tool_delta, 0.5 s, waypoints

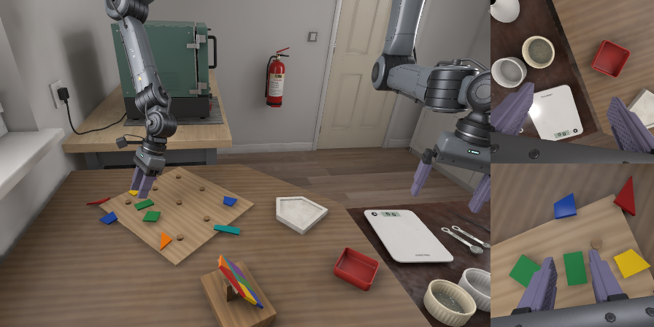R -297 487 700, -33 90 -28, -64 0 77, 42. L 409 316 463, -7 100 -3, -92 -5 40, 94. Base. Camera 555, 2 48 88, 100 -4 0

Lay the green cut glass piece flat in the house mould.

R483498534499500500500 L500500500 B500500500
